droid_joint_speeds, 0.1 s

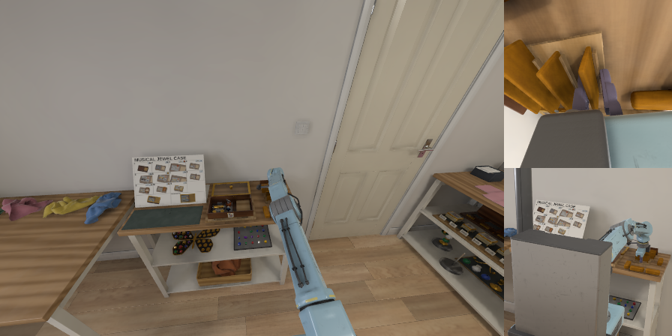R joints -4 80 -29 29 9 76 58, 816 -35 826, 16 -2 -99, -99 1 -16, 16. Torso joints 525. Base. Camera 30 176 1535, 85 -8 -52, -10 -100 0

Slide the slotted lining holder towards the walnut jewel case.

[0.03, -0.02, 0.01, 0.03, -0.17, 0.11, -0.45, 0.84, 0.000, 0.000, 0.000, 0.00]
